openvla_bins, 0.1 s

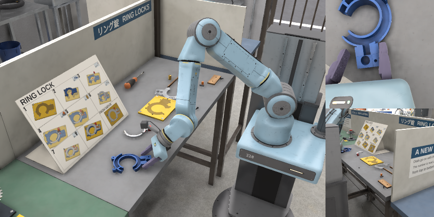R -69 171 1204, -75 61 27, -15 -54 83, 59. Camera 1679, 0 -83 -55

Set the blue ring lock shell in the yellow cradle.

128 128 128 128 128 128 67
